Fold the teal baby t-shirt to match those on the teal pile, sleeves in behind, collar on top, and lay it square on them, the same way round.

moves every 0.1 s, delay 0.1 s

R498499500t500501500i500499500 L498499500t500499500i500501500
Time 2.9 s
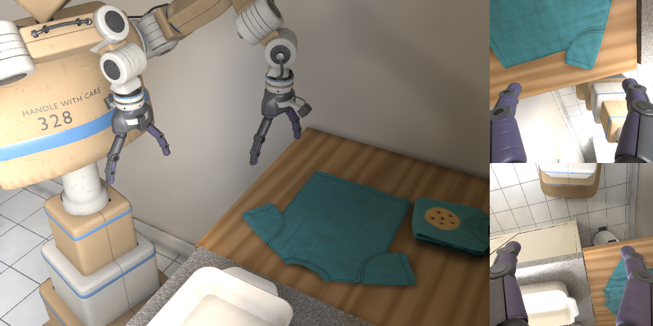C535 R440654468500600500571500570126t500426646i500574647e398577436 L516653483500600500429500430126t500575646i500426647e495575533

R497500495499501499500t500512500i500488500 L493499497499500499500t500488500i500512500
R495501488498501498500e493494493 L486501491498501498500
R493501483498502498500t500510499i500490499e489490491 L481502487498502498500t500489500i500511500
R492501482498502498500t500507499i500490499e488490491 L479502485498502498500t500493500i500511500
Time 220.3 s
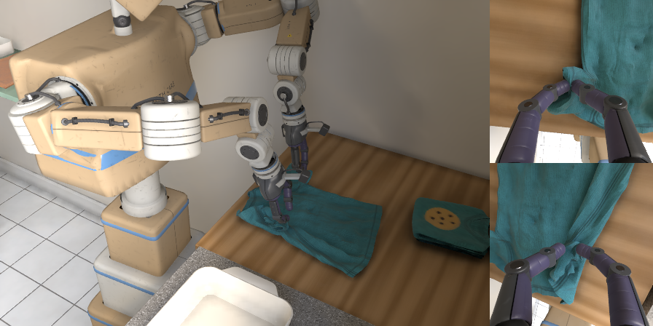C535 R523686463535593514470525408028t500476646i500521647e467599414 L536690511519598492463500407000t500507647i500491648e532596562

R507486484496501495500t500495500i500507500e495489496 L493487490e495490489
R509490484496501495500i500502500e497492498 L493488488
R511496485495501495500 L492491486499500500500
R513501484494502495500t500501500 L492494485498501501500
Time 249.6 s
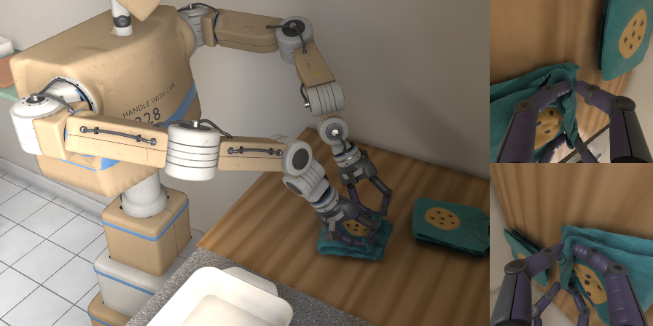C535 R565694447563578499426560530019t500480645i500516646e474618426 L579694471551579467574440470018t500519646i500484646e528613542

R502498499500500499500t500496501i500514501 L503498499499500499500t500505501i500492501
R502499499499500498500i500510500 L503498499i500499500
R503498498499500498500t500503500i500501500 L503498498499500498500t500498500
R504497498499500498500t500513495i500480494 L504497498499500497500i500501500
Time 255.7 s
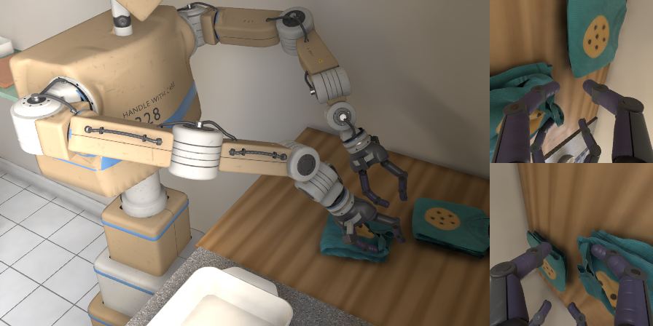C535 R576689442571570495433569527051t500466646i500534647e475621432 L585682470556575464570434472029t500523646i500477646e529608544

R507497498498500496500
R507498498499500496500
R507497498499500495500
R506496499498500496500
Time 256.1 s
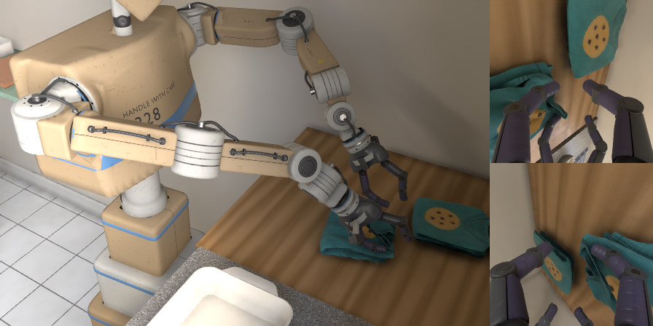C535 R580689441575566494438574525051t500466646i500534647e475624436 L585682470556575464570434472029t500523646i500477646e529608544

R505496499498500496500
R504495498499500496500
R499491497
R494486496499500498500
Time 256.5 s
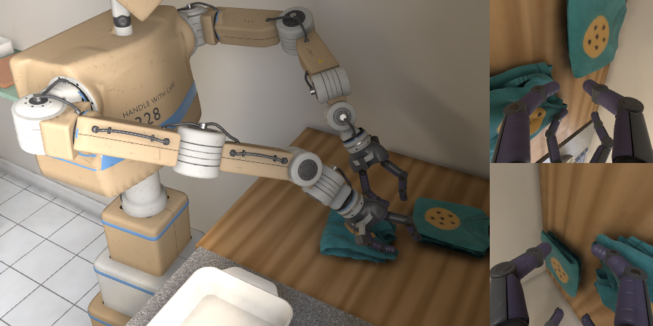C535 R584687440578562493441577524051t500466646i500534647e475626438 L585682470556575464570434472029t500523646i500477646e529608544

R492483495
R492483495
R493484497
R494485497500500499500
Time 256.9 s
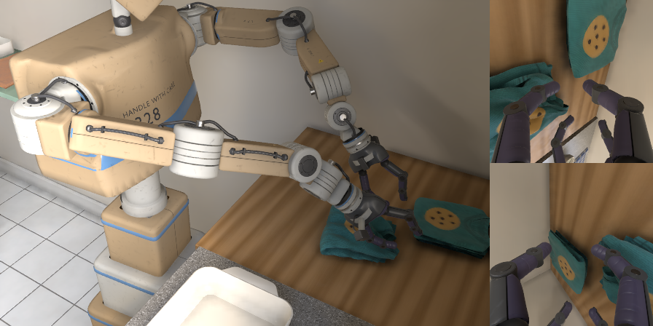C535 R582681438579560492443579523051t500466646i500534647e474619430 L585682470556575464570434472029t500523646i500477646e529608544

hold
R497496499
hold
hold
R494498500494497501500t500501500i500499500 L497498503505504496500t500507500i500493500e497497496
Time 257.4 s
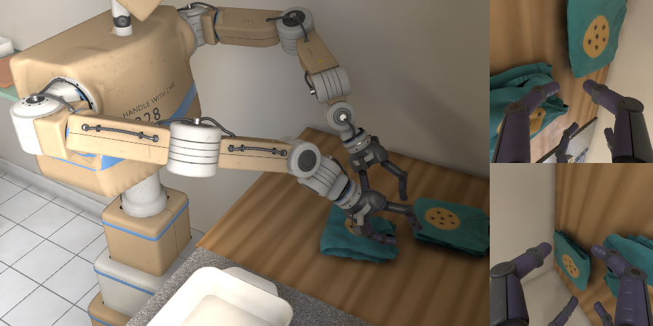C535 R581679438580560492443579523051t500466646i500534647e474617428 L585682470556575464570434472029t500523646i500477646e529608544

R491499500488493502500t500510498i500486497e501494503 L496498504509509493500
R490499499486491502500t500504500i500495500e501491503 L496497504510511491500
R491498500485491501500t500512497i500482495e500495500 L496497504510511491500i500498500
R490499500485491502500t500498501i500503501e500498498 L496499505511511491500
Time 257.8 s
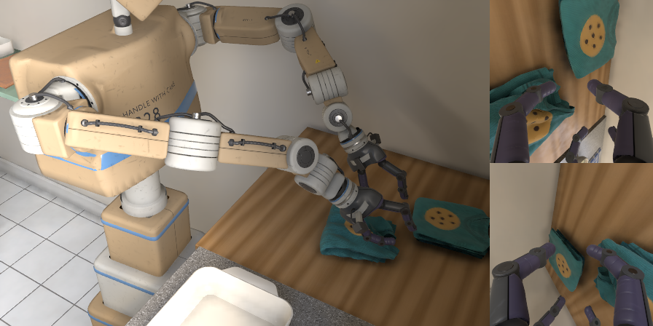C535 R579679438579560490440580504037t500472645i500526646e474613427 L584682472559573466559432456042t500530646i500471647e528605543

R490499499485491502500e501498497 L496498505511511491500
R491499500486491502500e501498499 L496497504511511491500
R491499500486491502500e500499499 L496498504510511491500e501502499
R491499500485491502500e500498499 L496498505510511491500e502505505
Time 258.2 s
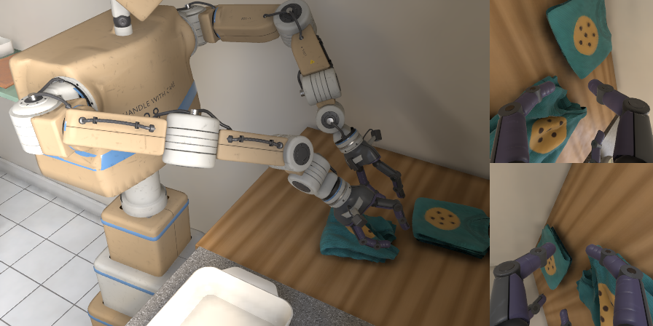C535 R576679438579560488439576479041t500471646i500528646e473611426 L583681473563570467540434437042t500530646i500471647e528603543

R491499500486491502500e500499499 L496499505510511492500e502504505
R491499500486491502500e499500498 L496498505511511492500e501502501
R491499499485491501500e500499499 L496497505511511491500e501501501
R491499499485491501500e500499499 L496498504510511491500e502503503
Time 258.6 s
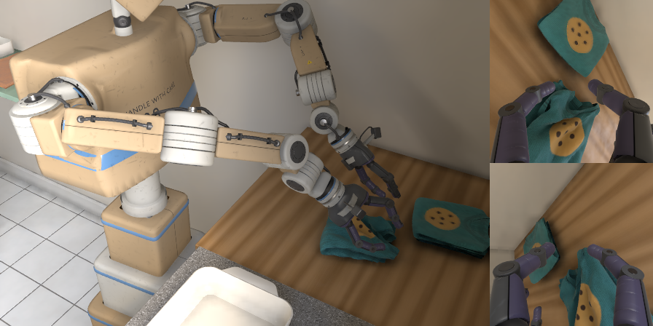C535 R572679437579559485442566452041t500471646i500529647e473610424 L582681475567567467518442420042t500530646i500471647e529603545

R491499500486492502500e500500498 L496498504510510491500e501504501
R490499501486492502500e500500499 L496498505510511491500e502503504
R490499500485491502500e500500499 L496498505510511491500e502502505
R491499500485491502500e499500498 L497498505510511491500e501501503
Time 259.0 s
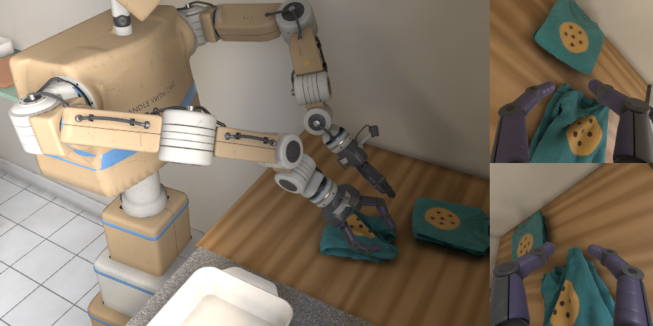C535 R569680437580558483447554434041t500471646i500529647e472608423 L581681477569563466500452412042t500530646i500471647e529603547

R492499499486491502500e500499499 L496498504510511491500e502502503
R491499499486491502500e500499499 L496498504510511491500e504505505
R491499500486491501500e499501497 L496498505510511491500e504505507
R491499500485491501500e499504496 L497499505511511491500e503505508
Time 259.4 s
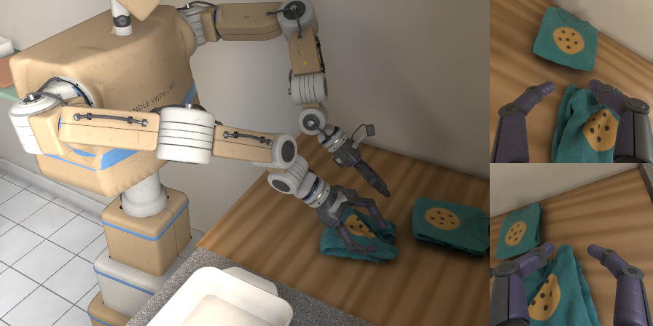C535 R566680437580557482456536418041t500471646i500529647e472607422 L580680479572559463480467408042t500530646i500471647e531604550

R491499500485492502500e499503497 L496498504511511492500e503505508
R491499500486492502500e500500499 L496498504510511492500e503504509
R491499500486491502500e499499498 L496498505510511491500e503504509
R491499500485491502500e499501497 L497498505510511491500e503505509
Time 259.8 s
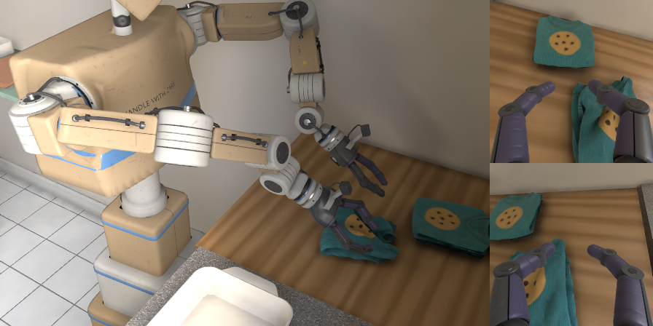C535 R562680437582554480468513406041t500471646i500529647e471607420 L579680481573555460459488409042t500530646i500471647e532605554

R492499500487492502500 L497497504509510492500e503504510
R495499499492495501500 L497498503506506495500
R497499500 L498498501502502498500
hold
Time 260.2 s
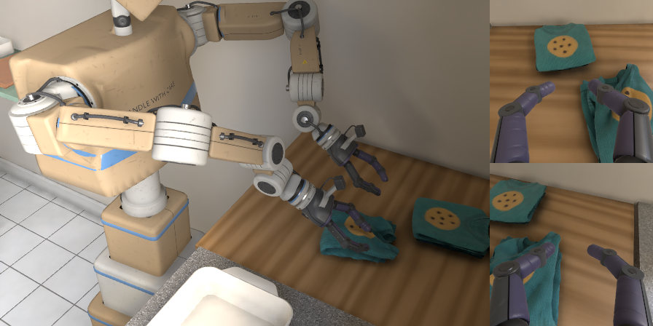C535 R560680437582553479476500403041t500471646i500529647e471606420 L579680482573553458450500413042t500530646i500471647e533606557

hold
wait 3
R499498501
hold
hold
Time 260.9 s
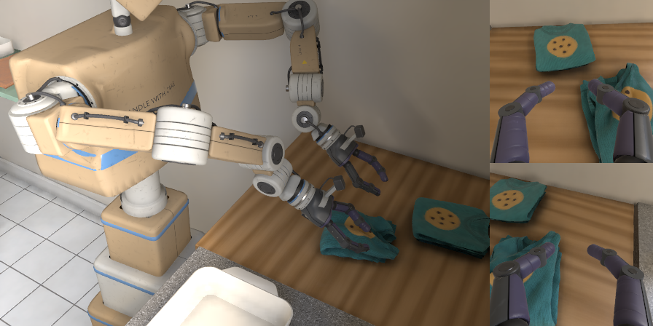C535 R561680437582553480476500403041t500471646i500529647e471606420 L579680482573553458450500413042t500530646i500471647e533606557

hold
R501502501501498499500 L498502497499500500500
R503505503502496498500e499510494 L498505495497501499500
R503507504502495498500e497514491 L498506494497501499500
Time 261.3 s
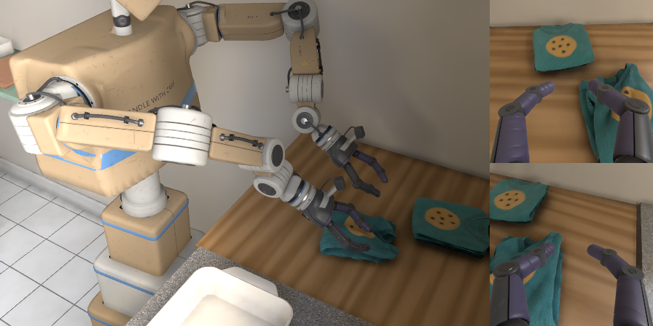C535 R562682438584552483479502402041t500471646i500529647e471608419 L578682481573552456450498414042t500530646i500471647e533607556

R503506504502494497500e497513492 L498506494497501500500e502513502
R504507504502494497500e498513494 L498506493497501500500e503516502
R504506504502495498500e499513495 L498506495497501499500e502514501
R503507504502495498500e499513495 L498507495497501499500e501510497
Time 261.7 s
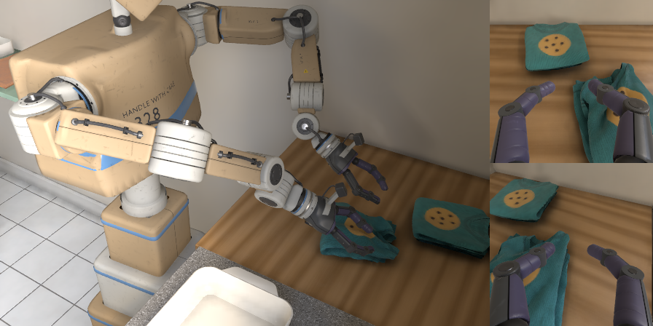C535 R564685440586550490486505401041t500471646i500529647e470613416 L578684478573550453449495414042t500530646i500471647e533612557

R504506504502494497500e498513496 L498506494496501500500e499508496
R504506504503494497500e498514497 L498506493496502500500e500509497
R503505504503495498500e498514497 L498506494e500511498
R501503503 L498503497498501499500
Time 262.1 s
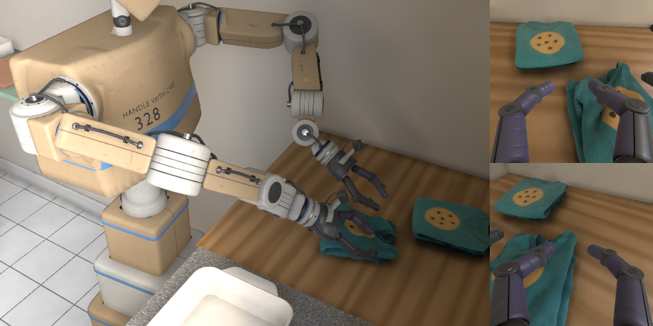C535 R566688442588548499494509401041t500471646i500529647e469618414 L578688475572548450447491415042t500530646i500471647e533616556

R500500501500499499500
R498499500 L498498501500500500500
hold
hold
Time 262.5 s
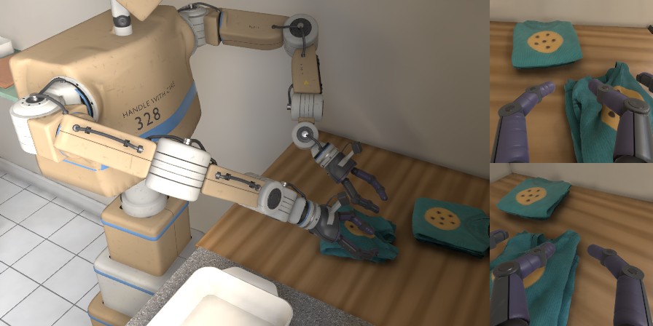C535 R566688442588547500495509401041t500471646i500529647e469618414 L578688475572547449447491416042t500530646i500471647e533616556

R502502500 L498503498
R504507500e501514504 L498507496e499511497
R505509500e500518504 L497509496e499516498
R505508499e500517504 L497509497e498515497
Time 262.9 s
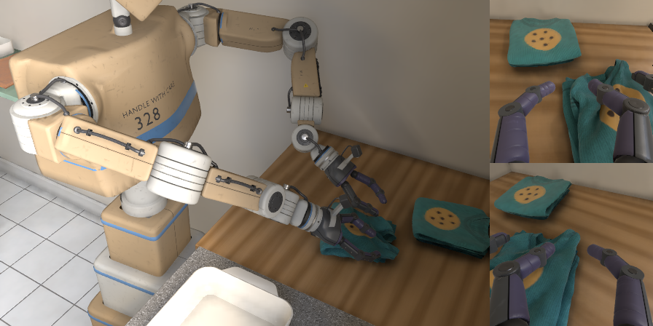C535 R569692442588547500495509401041t500471646i500529647e469622415 L577692473572547450447491416042t500530646i500471647e533620556

R505508499 L497508496
R504508499 L497508496
R501507499 L499507499
R497504500 L501505502
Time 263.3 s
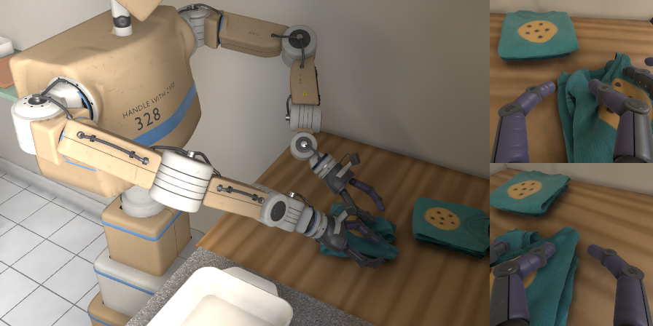C535 R571695441588547500495509401041t500471646i500529647e469627417 L577695472572547450447491416042t500530646i500471647e532623554

R495504500 L502504502
R495504500 L502504503
R495504500 L502503503
R495504501 L502503503
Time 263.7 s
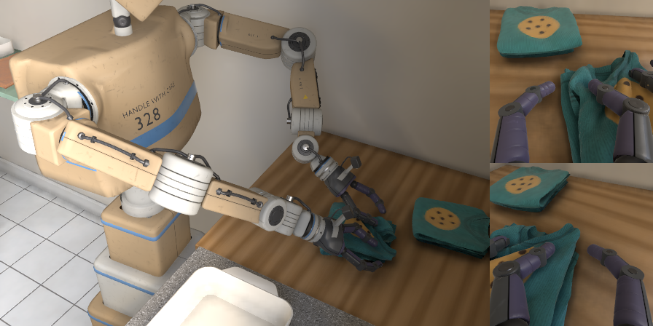C535 R569698441588547500495509401041t500471646i500529647e469628417 L578697473572547449447491416042t500530646i500471647e532624554

R495504500 L502504502
R495504500 L502504502e499509502
R496503500 L501503502e499511503
R497502501 L500502502e499509503
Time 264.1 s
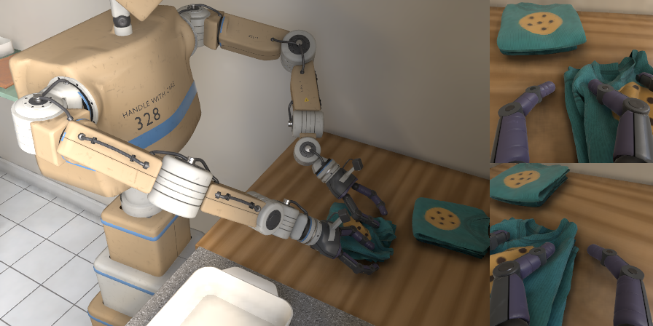C535 R568700441588547500495509401042t500471646i500529647e469629417 L580700474572547450447491416043t500530646i500471647e532627555

R498502501 L499502501
R498502500 L499501500
L499500500
R498501500t500499500 Lt500499499
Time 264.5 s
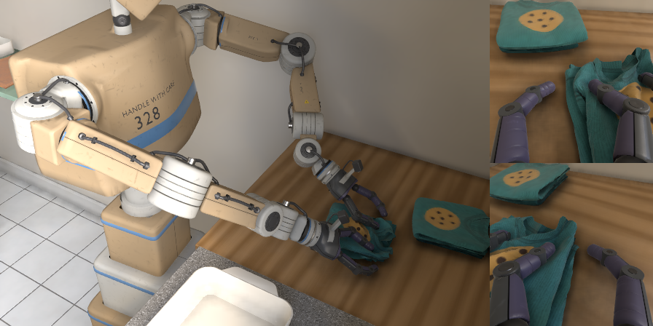C535 R568700441588547500495510401041t500471646i500529647e469630417 L580701474572547449447491416043t500530646i500471647e532628555

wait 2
Lt500499500
Rt500501500i500499500 Li500501500
R498501501t500504500i500495500 L498499500t500496500i500505500
R499501502t500505500 L498499499
R499501502i500495500 L498499498t500496500i500505500
R499501502t500505500i500495500 L498499498t500496500i500505500
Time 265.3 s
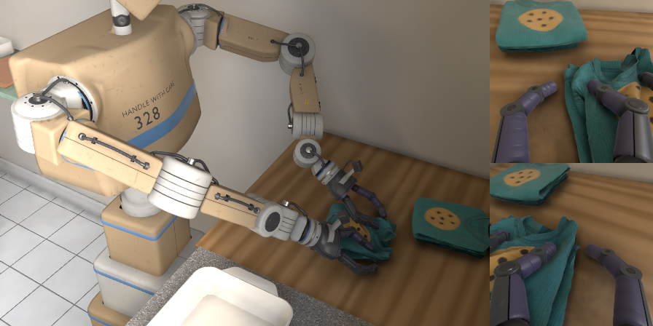C535 R568700442589547500495510401034t500474646i500525646e469630417 L579701474572547449447490416036t500527646i500475646e532628555

Ri500495500 L498499498t500496500i500505500
R499501502t500504500i500495500 L498499498t500496500i500505500
Rt500505500i500495500 L498500498501500499500t500496500i500505500
R499502502i500495500 L499500498t500496500i500505500
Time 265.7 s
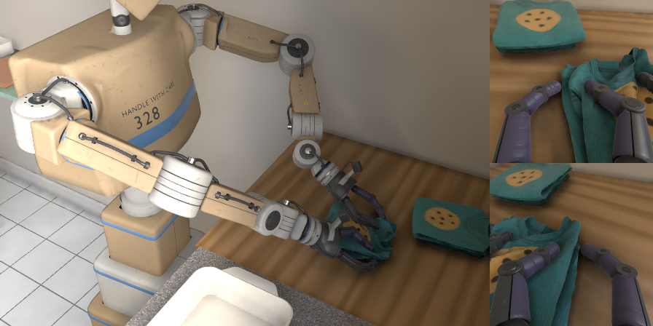C535 R568700443588547500495510401025t500478646i500519647e469630418 L579701473572547449447491416026t500523646i500480646e531629554

R500502502498499500500t500504500i500495500 L499499498t500496500i500505500
Rt500505500i500495500 L499499498t500496500i500505500
R499502501i500495500 L499500498t500496500i500505500
R499502502t500502500i500495500 L499500498t500495500i500505500
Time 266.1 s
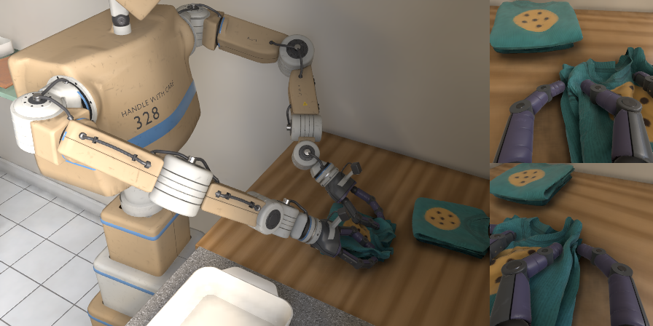C535 R568700444589546501496509400016t500481646i500514647e469631419 L579701472573547450447491416017t500519646i500486647e531629553

R500502502t500499500i500494500 L499500498501501500500t500501500i500505500
R500502502i500494499 L499500498i500506500
Ri500494499 Li500506499
R499502501499500501500i500494500 Li500506499
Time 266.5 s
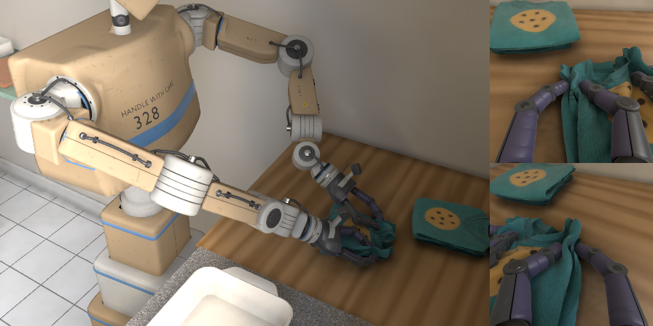C535 R569700445589546501496509400010t500483645i500509647e469631419 L579701471572547449446492416011t500518645i500490647e531629552

Ri500494500 Li500506499
Ri500493500 Li500506500
Rt500500501i500496498 Li500506500
Rt500514495i500477487 Li500502499
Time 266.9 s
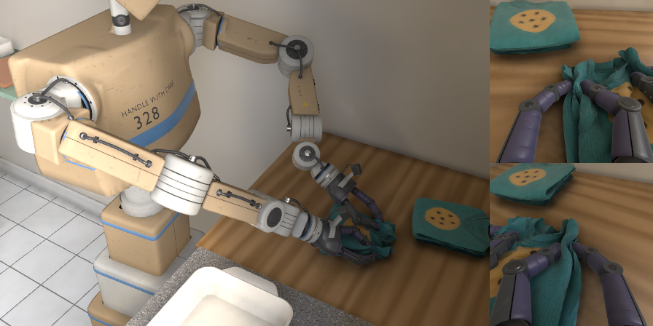C535 R569700445588547500496508400007t500482645i500506648e470631419 L579701471572547449446492416009t500519646i500494648e531629552

Rt500526487i500462471 Lt500485495i500522487
Rt500533481i500456461 Lt500473487i500537472
Rt500531482i500457462 Lt500466481i500542463
hold
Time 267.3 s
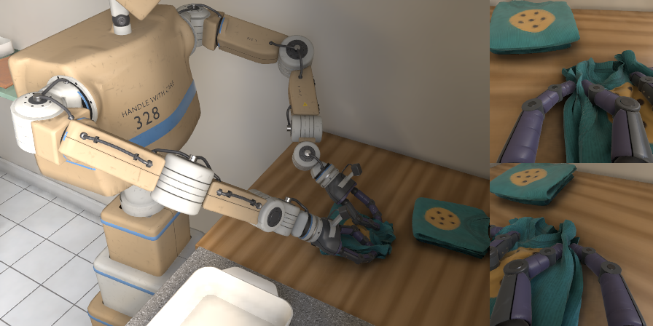C535 R569700445588547501496509400001t500485644i500503646e470631420 L578701471572547449446492416001t500516645i500499645e531629552

R498501499 L499499501t500468482
R498497499 L498494501t500469482
R497491499498500500500 L498489501501500499500
R497487499 L498486501
R497485499499499500500 L498485501501501499500
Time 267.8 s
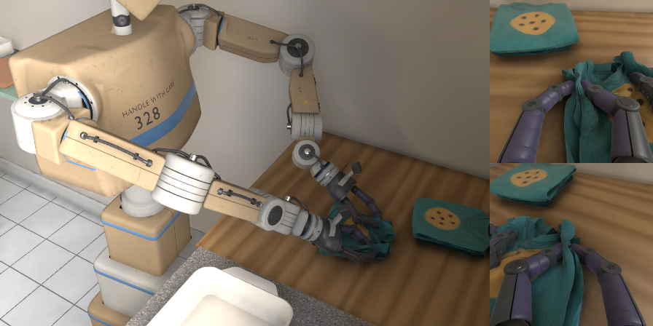C535 R569699445588547500496507400001t500485644i500503646e470628418 L578698471572547450446493416001t500516645i500499645e531627553

R497484500499499500500 L499484502
R498485500 L498485501501501499500
R498485500499500500500 L498485501
R498486500499499500500 L499486501501500499500
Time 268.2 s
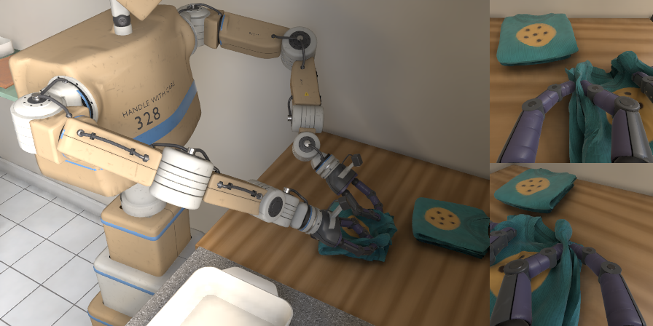C535 R568693445588547500497506400001t500485644i500503646e470623416 L578693471572547449445495417001t500516645i500499645e533623555

R498491500499499500500 L499491501
hold
L498498500
hold
hold
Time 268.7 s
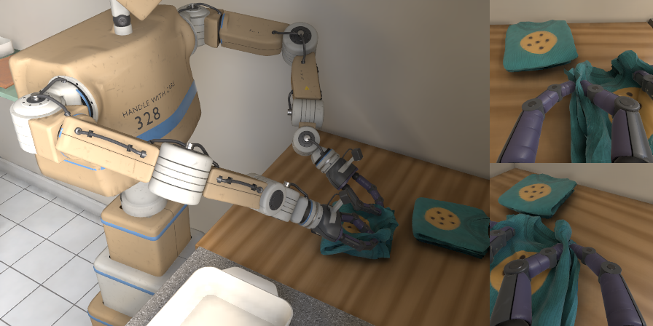C535 R568690445588547500498505400001t500485644i500503646e469622416 L578690472572547450445495417001t500516645i500499645e533622556

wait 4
R497492501 L498493501
R495487501 L496488502
R495484501499500500500 L495485502
R495485501 L496485502501500500500
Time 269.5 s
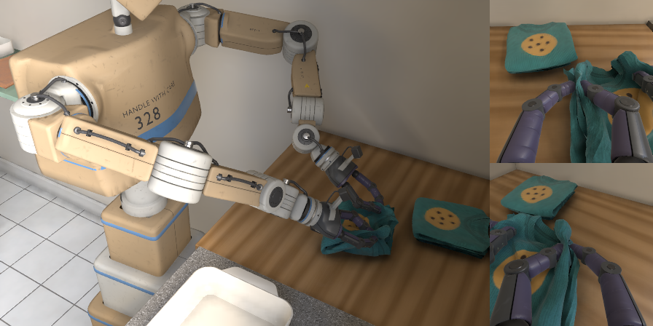C535 R567687445588547500498505400001t500485644i500503646e469618414 L577687472572547450445495417001t500516645i500499645e533620557

R495485501499500501500 L496485502
R495485501 L495485502501501500500
R496485501 L495485502
R495486501500500501500 L496485502501500500500
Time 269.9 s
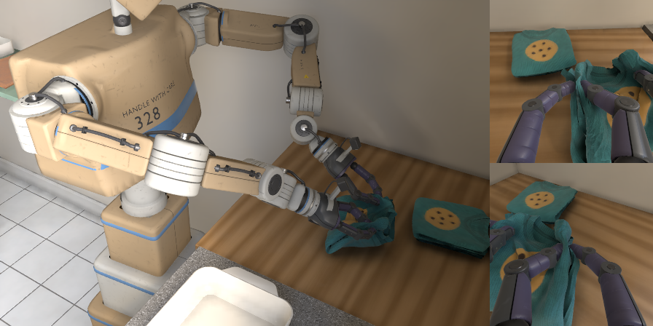C535 R566681445588548500498503400001t500485644i500503646e468614413 L576681473572548449444496417001t500516645i500499645e534616559

R495486501 L496486502501500501500
R496485501 L496485502
R496485501 L496485502
R496485501500500501500 L496485502501500500500
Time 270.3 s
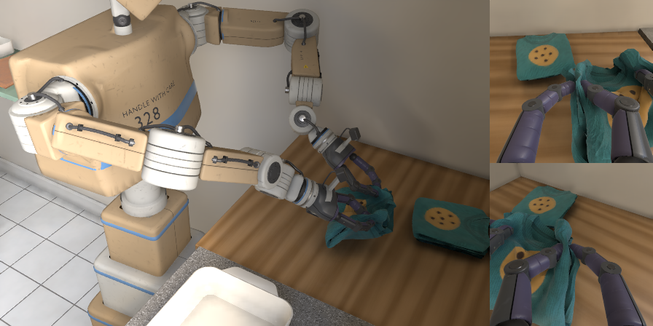C535 R564676446587549500498503400001t500485644i500503646e468610411 L574675474571549450444496417001t500516645i500499645e534613561

R496486501 L497486501
R496485501 L497486501
R496486501 L496485502500499501500
R497485502500499501500 L497485503
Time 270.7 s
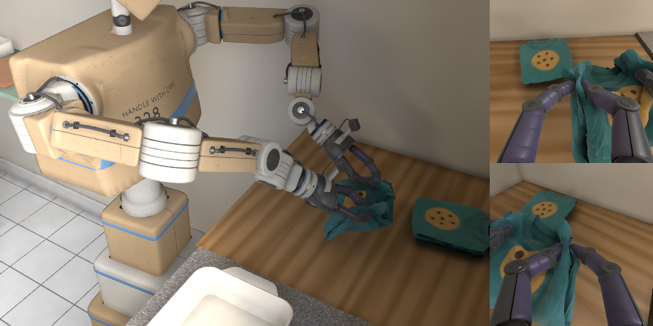C535 R563670446587549500498503400001t500485644i500503646e467606410 L574670474571549450444497417001t500516645i500499645e534611562

R499486503 L499486503
R502488505 L502487505
R504488506 L504488506
R504488506 L504489507
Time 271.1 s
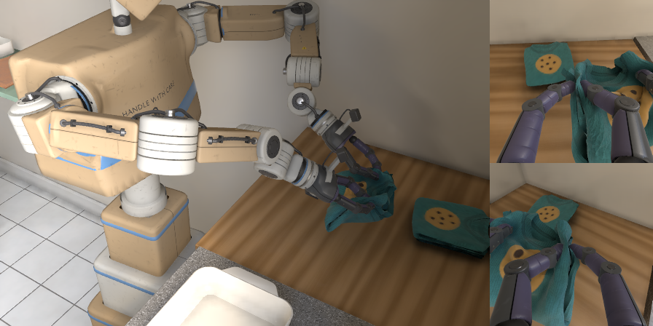C535 R564665448587550501499503400001t500485644i500503646e467603412 L574665476571550450445496417001t500516645i500499645e534608564

R504488506 L504488506
R504488506 L504488506
R504488506 L504488506
R503489505 L503489505
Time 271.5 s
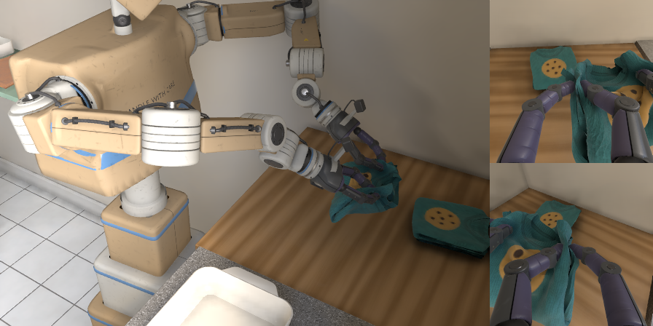C535 R566661450586550501499503400001t500485644i500503646e468601415 L577661479571550451445496417001t500516645i500499645e534605567

R501493503 L501492503
hold
hold
hold
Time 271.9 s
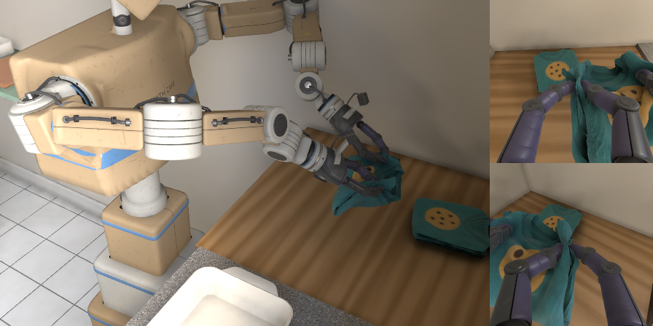C535 R567659451586550501499503400001t500485644i500503646e468600415 L578658480571550451445496417001t500516645i500499645e534604568

hold
hold
R499498499
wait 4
Le499496497
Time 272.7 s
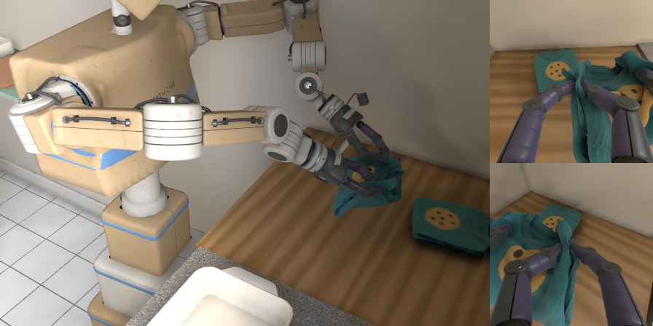C535 R567659451586550500499503400001t500485644i500503646e468600415 L578658480571550451445496417001t500516645i500499645e534604568

Le496483493
L498498499500501500500e494475489
L498498499e492472486
Le491475484
